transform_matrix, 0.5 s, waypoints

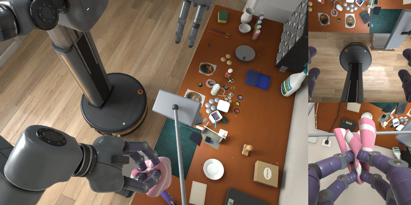R 619 -546 1401, 57 26 -78, -42 91 0, 0, tips 22 -15 175, 22 3 174, -22 8 175, -22 -10 175. L 570 -60 1427, 0 0 -100, 0 -100 0, 151, tips 22 88 176, 22 -88 176, -22 -88 176, -22 88 176. Camera 662 -606 1947, -17 39 -91, 92 39 -1
right matrix: -0.706 -0.419 0.571 0.619 -0.326 0.908 0.263 -0.546 -0.629 -0.001 -0.778 1.401; gripper: 0.000; thumb: 0.022 -0.015 0.175; index: 0.022 0.003 0.174; middle: -0.022 0.008 0.175; ring: -0.022 -0.010 0.175
left matrix: 1.000 0.000 0.001 0.570 0.000 -1.000 0.000 -0.060 0.001 0.000 -1.000 1.427; gripper: 0.151; thumb: 0.022 0.088 0.176; index: 0.022 -0.088 0.176; middle: -0.022 -0.088 0.176; ring: -0.022 0.088 0.176

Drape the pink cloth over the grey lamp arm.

right matrix: -0.727 -0.414 0.548 0.685 -0.333 0.910 0.247 -0.524 -0.601 -0.003 -0.799 1.433; thumb: 0.022 0.007 0.164; index: 0.022 -0.028 0.154; middle: -0.022 -0.026 0.155; ring: -0.022 0.025 0.155
left matrix: 1.000 0.000 -0.001 0.571 0.000 -1.000 0.000 -0.060 -0.001 0.000 -1.000 1.427
